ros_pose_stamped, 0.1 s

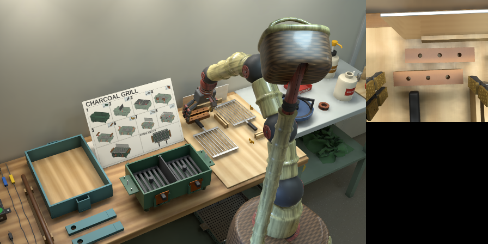R 706 -187 883, 24 -3 -97, -15 -99 -1, 132. Base. Camera -554 1023 2216, 59 -52 -62, -63 -77 5
pose: {position: {x: 0.7062, y: -0.1868, z: 0.8828}, orientation: {x: 0.990, y: -0.074, z: 0.123, w: 0.007}}
gripper: {position: 0.1316}
base: {forward: 0.0000, left: 0.0000, turn_left: 0.000}

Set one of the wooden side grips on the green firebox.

pose: {position: {x: 0.7091, y: -0.1885, z: 0.8638}, orientation: {x: 0.990, y: -0.074, z: 0.124, w: 0.007}}
